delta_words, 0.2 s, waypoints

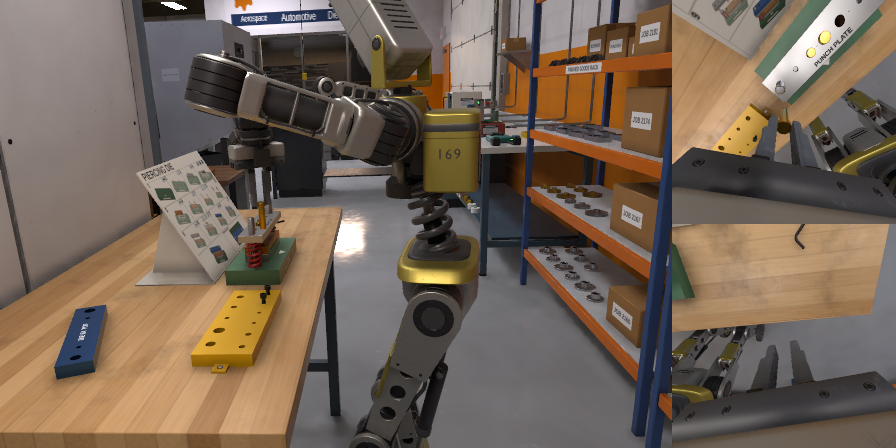R -34 200 1599, 0 100 0, -7 0 100, 18. L -175 226 1099, 0 100 -1, 90 0 44, 19. Base. Camera 1283, -1 25 97, 100 4 0

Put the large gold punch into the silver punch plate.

R right 0 tipaway 0 L up 5 away 55 tipaway 0 close 19 B500500500
